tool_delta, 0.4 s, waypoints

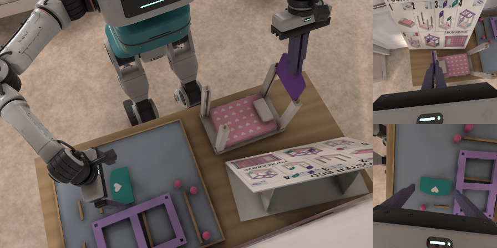R -230 903 195, 19 98 6, 28 0 -96, 128. L 283 684 454, 14 92 -37, -94 1 -34, 5. Base. Camera 963, -1 92 40, 100 1 0

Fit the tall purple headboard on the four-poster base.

L459501593500500500495 B500500500
